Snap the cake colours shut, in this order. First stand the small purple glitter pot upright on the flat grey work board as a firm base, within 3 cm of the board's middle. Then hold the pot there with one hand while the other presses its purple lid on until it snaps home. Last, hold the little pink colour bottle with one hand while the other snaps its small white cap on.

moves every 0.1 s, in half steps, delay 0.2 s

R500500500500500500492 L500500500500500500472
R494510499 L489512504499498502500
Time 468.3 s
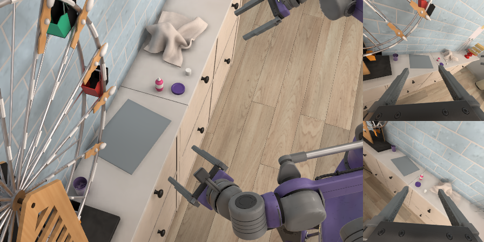C555 R544748510420559491476482595080e644697426 L500737385450549572560459569080e633698362

R484524497499500497500 L473530508497496503500
R472540494497502497500 L451550511493494506500
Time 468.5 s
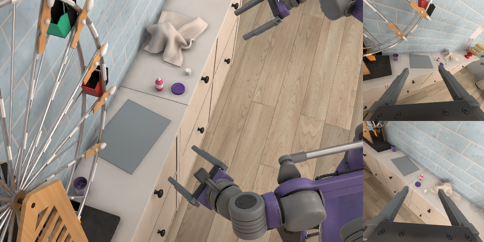C555 R544748510420559491476482595075e644697426 L500737385450549572560460569080e633698362

R461554494495502496500 L433566514490490509500
R455564493494502493500 L425576517487488510500
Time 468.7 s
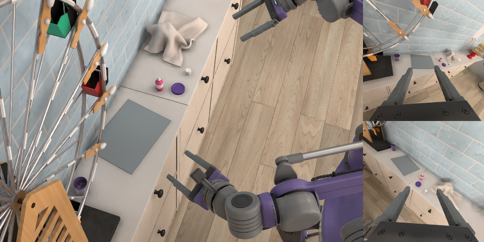C555 R542752510421560490476483595072e644697427 L497741386448549570559462571053e632698361

R452568494494502493500 L423580520487488510500
R451570491494504493500 L422580518487488510500
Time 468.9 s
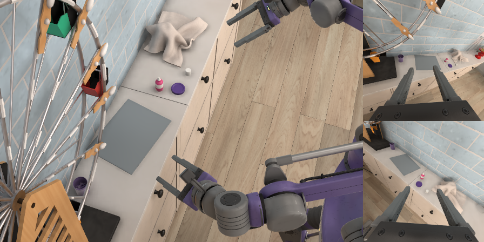C555 R537758509422561490476485596072e643697430 L489749388444550566558467575052e627697359

R451570491494504493500 L422580518489488510500
R452570490494502493500 L422580518489488510500
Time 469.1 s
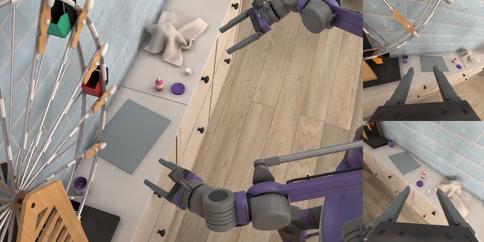C555 R532765508423563489477488596072e640697434 L480758390439551561556472578052e620697357

R451570491494502493500 L422580518487488510500
R453570492494502493500 L423578516487488510500
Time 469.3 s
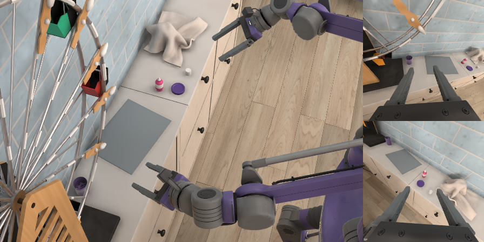C555 R526773507424565489478490597072e637697439 L472766392435551556553477582052e611697356

R453570492494502493500 L425578517487488510500
R451570491494502493500 L425580517487488510500
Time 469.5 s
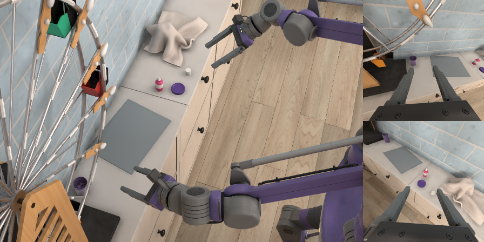C555 R521781506426566488478493597072e633698443 L463775394431551551550483585052e602698357

R451572491494504493500 L424580519487488510500
R455568493496504494500 L428580518490488509500
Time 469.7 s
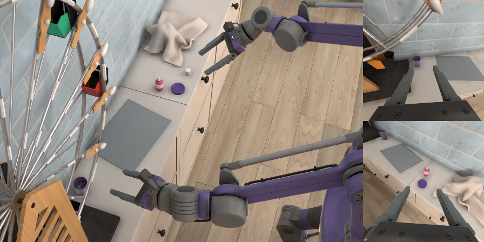C555 R516788505428568487479496598072e628700448 L455784395427550546547489588052e592701358

R459562493496502494500 L433578518490488509500
R466550492 L445570515490492507500
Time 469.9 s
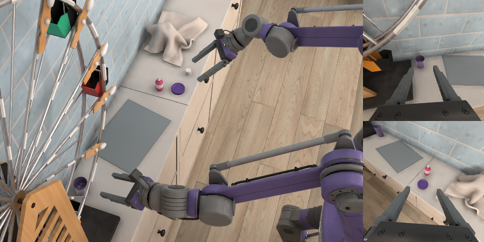C555 R511796504429569487480498598072e622702452 L447792398423550540543495590052e582705360

R474540495 L461556513497496503500
R484524497 L477534507
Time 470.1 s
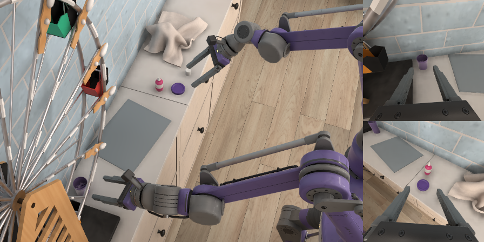C555 R507802504430570486481500598072e617704456 L440801399420548535540499592052e573711362

L492514503
R500500500
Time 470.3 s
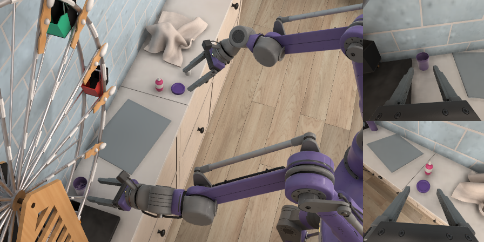C555 R504806503430571486481500598072e614706458 L436806401419548534539500592052e567715364

hold
R500500500 L500500500
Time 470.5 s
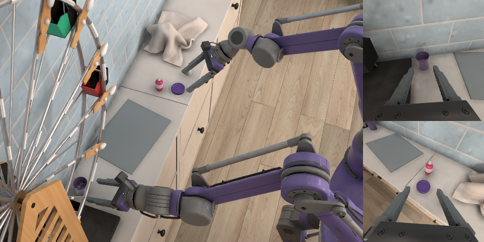C555 R504807503430570486481500598072e613707458 L436807401419548534539500592052e565717365

hold
hold
R492508499 L489506504
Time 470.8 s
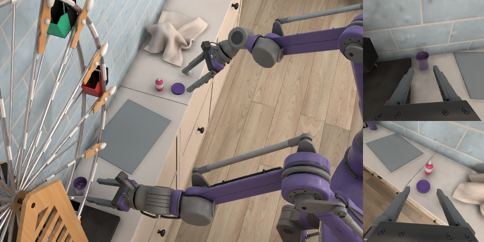C555 R504807503430571486481500598072e613707458 L436807401419548534539500592052e565717365

R480522496 L470516513
R469530495 L459524519
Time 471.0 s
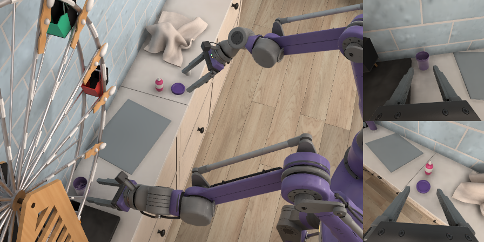C555 R504807503430570486481500598072e613707458 L436807401419548534539500592052e565717365

R469530495 L456528520
R476524496 L465522515
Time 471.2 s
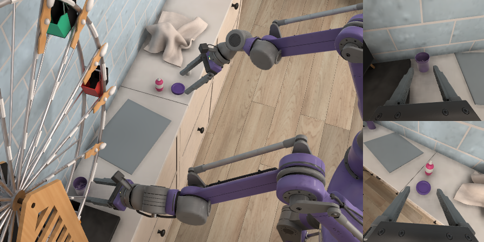C555 R501810502430570486481500598072e611708459 L432809403419548534539500592052e563719365

R485516495 L476514509
R490510498 L487508505
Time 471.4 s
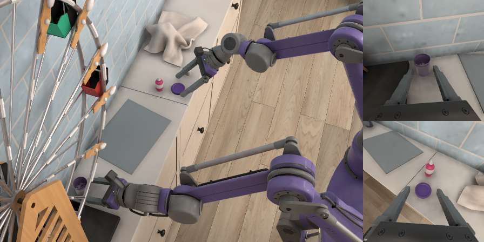C555 R498813502430571486481500598072e608710461 L427812405419548534539500592052e559723366

hold
hold
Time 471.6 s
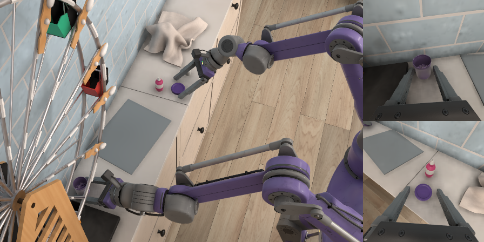C555 R496814501430571486481500598072e606712461 L425813405419548534539500592052e557725367

R500500500500500500494 L500498500500500500494
hold
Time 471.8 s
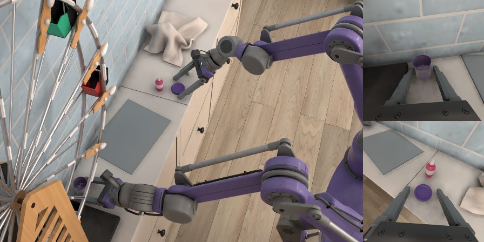C555 R496815501430571486481500598072e605712462 L425813406419548534539500592052e556726367

R500500500
R500500500500500500494 L500502500500500500494
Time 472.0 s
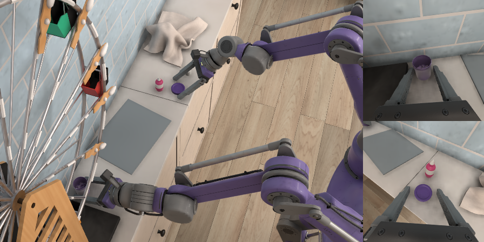C555 R496815501430571486481500598072e605712462 L425813406419548534539500592052e556726367

hold
R500500500500500500494 L500500500500500500494
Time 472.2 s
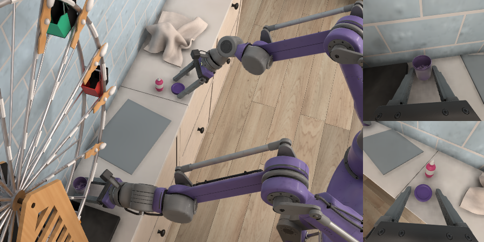C555 R496815501430571486481500598061e605712462 L425813406419548534539500592041e556726367

hold
R500500500500500500494
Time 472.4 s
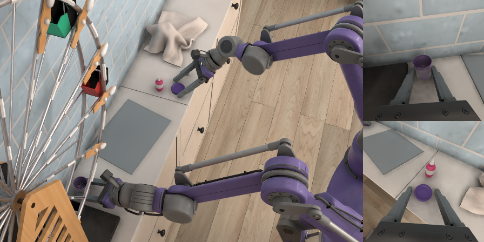C555 R496815501430571486481500598055e605712462 L425813406419548534539500592040e556726367

hold
R502500501500500500494 L500500500500500500494
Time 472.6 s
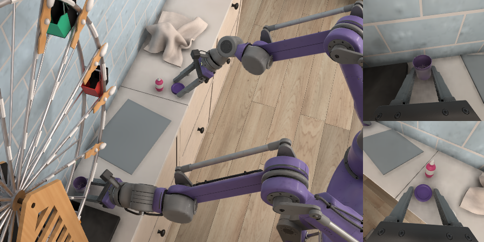C555 R496815501430571486481500598050e605712462 L425813406419548534539500592040e556726367

hold
hold
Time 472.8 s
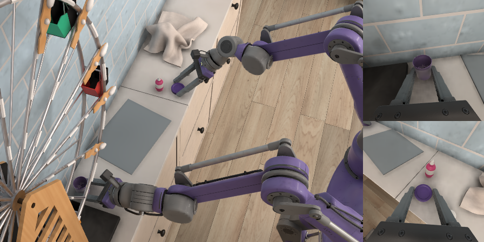C555 R496815501430571486481500598049e605712462 L425813406419548534539500592040e556726367

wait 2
R498482499 L512484518
R497464497 L525470537500504500500
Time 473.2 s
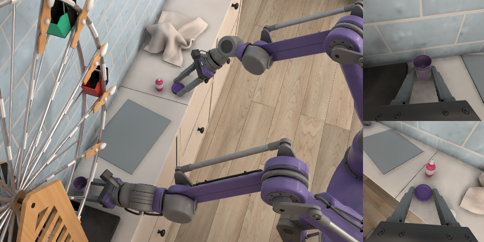C555 R496815501430571486481500598049e605712462 L425813406419548534539500592040e556726367

R493450490501498498500 L539468559500518500500
R485444480501496498500 L546474573500532500500
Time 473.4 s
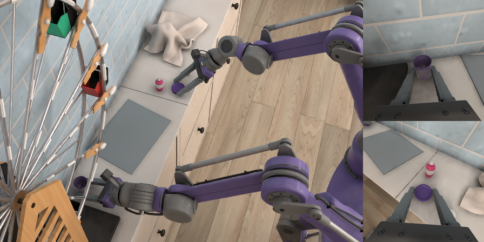C555 R496813501430571486481500598049e606712461 L425812407419548534539500592040e557725368

R471450463502492496500 L549484581500540500500
R457462448502490496500 L553494583500542500500
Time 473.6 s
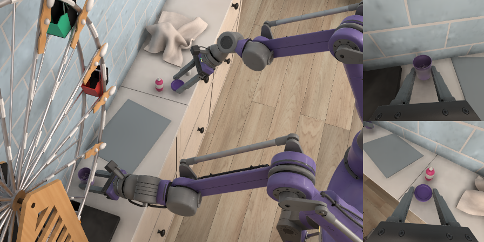C555 R495808501431571486480500598049e608710459 L430809413421548538544500590040e560722368

R450476440502490496500 L553498583500540500500
R447488437502488496500 L554500581500540500500
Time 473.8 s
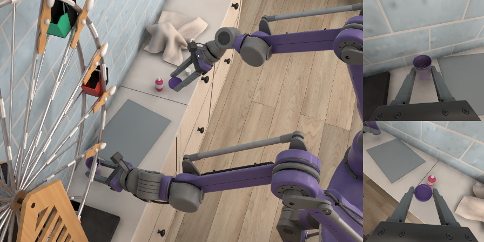C555 R493802497432572485477500597049e609708457 L435807421428549549556500583040e561721369

R448492435500488496500 L554500581502540501500
R448492435500490496500 L554500581502540501500
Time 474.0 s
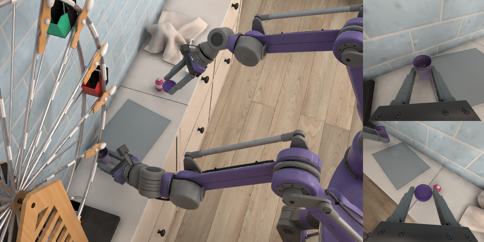C555 R487800491434573483474499597049e608709456 L440807430436549559568500574040e562721370

R447492437502490496500 L555504579500538500500
R447494437502488496500 L552508576501532498500
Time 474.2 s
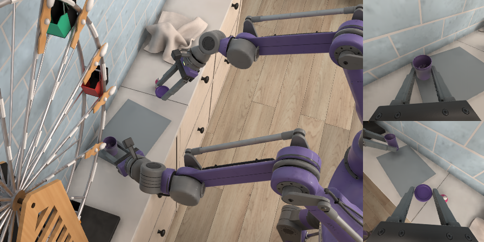C555 R482799484436575480469500595049e606710455 L446807439445548568578500563040e561721371

R448494435502488496500 L538518556501518498500
R448492435502490496500 L522528534
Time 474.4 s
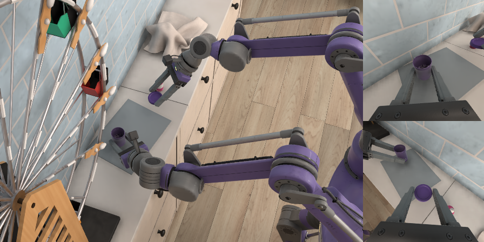C555 R476798477438576478466500594049e603711454 L452807448455548575586500551040e561722373

R449494438502490496500 L511528516
R452498441502490496500 L503520503
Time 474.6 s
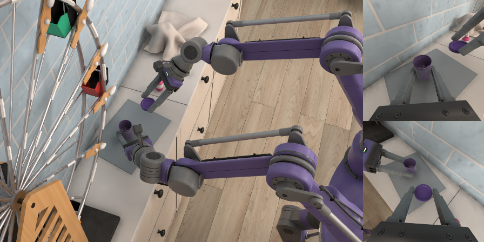C555 R470797470441577476462500592049e599713453 L456809454461548579590500544040e560724375

R458502451 L500510500
R467506461 L500504500
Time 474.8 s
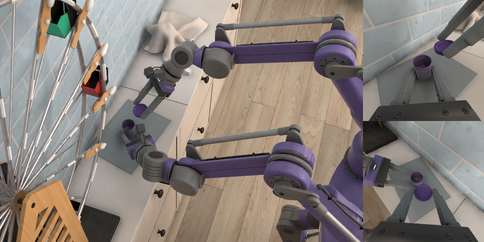C555 R465797463443578474458500591049e595716452 L458812456461548579590500544040e559725376

R478512475
R485514485
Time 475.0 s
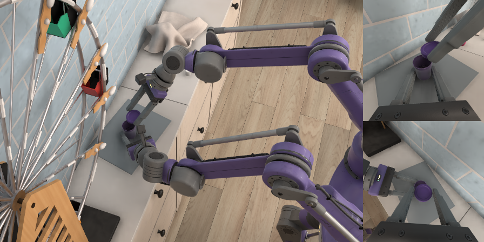C555 R460797457445579473456500590049e592718451 L458813456461548579590500544040e559726376

hold
R499502497
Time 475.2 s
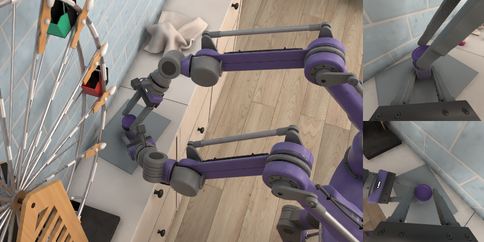C555 R458798454444579473456499590049e590720450 L458813456461548579590500544040e559726376

hold
hold
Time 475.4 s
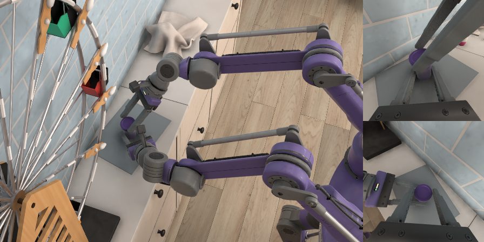C555 R457799454444579473456499590049e589721450 L458813456461548579590500544040e559726376

hold
R497510501498498499490
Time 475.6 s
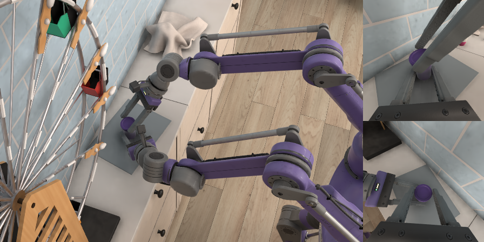C555 R457799453444579473456499590049e589721450 L458813456461548579590500544040e559726376

R497516503
R498514504500500500500
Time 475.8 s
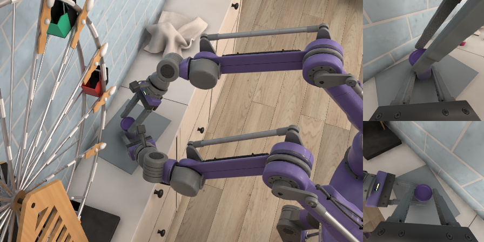C555 R457799453444579473456500590049e589721450 L458813456461548579590500544040e559726376

R503508503
R504504502
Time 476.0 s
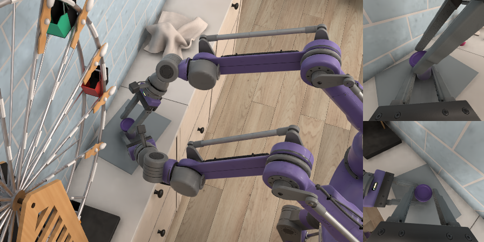C555 R457801454445578472455500589049e588722450 L458813456461548579590500544040e559726376

R504502502
R502502501498500505500
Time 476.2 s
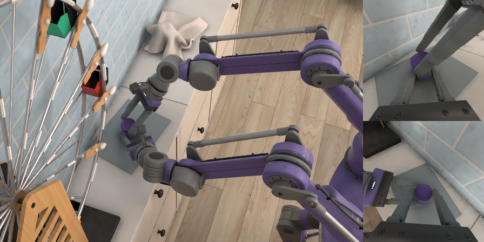C555 R457802454444578473456500590049e589722450 L458813456461548579590500544040e559726376

R502504501492500512500
R500506500492500514500
